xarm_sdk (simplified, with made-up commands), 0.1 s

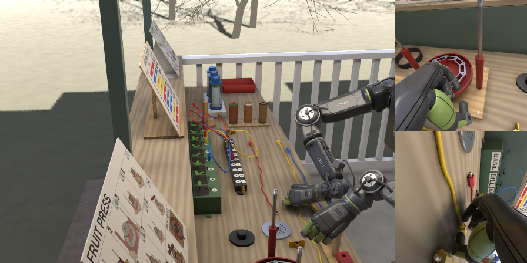R 395 -142 1, 0 -75 -67, 100 -1 2, 10, tips 16 30 106, 17 65 107, 6 43 73, -10 41 66, -22 39 59. L 461 236 151, 27 -38 -89, -83 -56 -1, 12, tips 18 -28 106, 17 -66 108, 7 -43 74, -10 -40 66, -21 -39 60. Base. Camera 811 1186 886, -4 -92 -40, -100 5 -2
right.set_servo_cartesian([395.2, -142.3, 1.0, 178.1, 48.2, 87.8])
right.set_gripper_position(85)
right.move_thumb(15.7, 29.6, 105.9)
right.move_index(17.5, 65.5, 107.1)
right.move_middle(5.8, 43.0, 73.5)
right.move_ring(-10.2, 40.6, 65.8)
right.move_little(-21.5, 38.5, 59.1)
left.set_servo_cartesian([461.0, 236.5, 151.0, -179.3, -27.6, -56.3])
left.set_gripper_position(104)
left.move_thumb(17.8, -28.0, 106.4)
left.move_index(17.4, -66.1, 107.7)
left.move_middle(6.5, -43.4, 73.9)
left.move_ring(-9.8, -40.1, 65.8)
left.move_little(-21.4, -38.7, 59.6)
base.move(0.0, 0.0, 0.0)

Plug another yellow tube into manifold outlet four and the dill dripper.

right.set_servo_cartesian([394.1, -142.2, -5.0, 179.2, 48.2, 88.8])
right.set_gripper_position(47)
right.move_thumb(17.1, 32.4, 106.7)
right.move_index(18.0, 61.0, 107.7)
right.move_middle(5.7, 43.1, 73.7)
right.move_ring(-10.2, 40.7, 66.0)
right.move_little(-20.9, 38.6, 58.3)
left.set_servo_cartesian([462.1, 236.4, 150.5, -179.3, -27.5, -56.3])
left.set_gripper_position(109)
left.move_thumb(18.3, -27.6, 106.6)
left.move_index(17.3, -65.9, 107.7)
left.move_middle(6.5, -43.9, 73.4)
left.move_ring(-9.8, -40.0, 65.7)
left.move_little(-20.8, -38.6, 58.9)
base.move(0.1, 0.0, 0.0)
